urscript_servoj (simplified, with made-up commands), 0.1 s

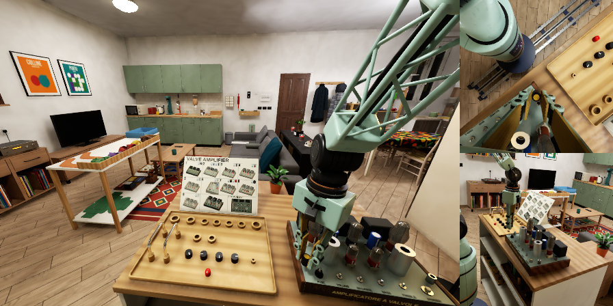R joints 26 -2 143 2 39 -138, 349 -146 1018, 1 2 -100, 94 35 2, 23. Torso joints 15. Base. Head -17 20. Camera 69 184 1485, 90 -27 -34, -29 -96 0
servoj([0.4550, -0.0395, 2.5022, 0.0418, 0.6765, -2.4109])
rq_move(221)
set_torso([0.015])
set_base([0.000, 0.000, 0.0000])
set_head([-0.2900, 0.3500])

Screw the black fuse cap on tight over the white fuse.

servoj([0.5247, -0.0385, 2.4976, 0.0018, 0.6790, -2.7200])
rq_move(254)
set_base([0.000, 0.000, 0.0003])
